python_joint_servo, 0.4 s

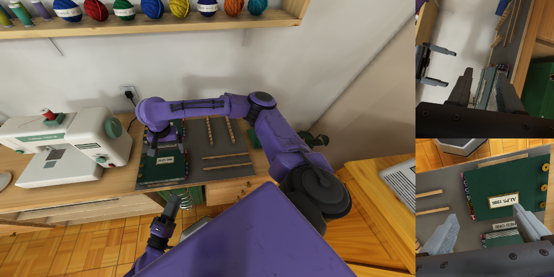R joints 83 31 100 107 -52 -121 141, 445 -58 943, 0 0 -100, 41 91 0, 90. L joints 11 57 94 131 96 -44 -138, 287 3 842, 66 -75 0, -7 -7 -99, 40. Torso joints 719. Base. Head -31 54. Camera 113 -38 1425, 50 -31 -81, -52 -85 0
right.servo_j([1.452, 0.545, 1.743, 1.869, -0.914, -2.107, 2.460])
right.gripper.move(0.090)
left.servo_j([0.197, 0.992, 1.642, 2.288, 1.677, -0.763, -2.406])
left.gripper.move(0.040)
torso.move(0.719)
base.move(0.000, 0.000, 0.000)
head.move(-0.546, 0.939)

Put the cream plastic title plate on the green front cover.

finish()
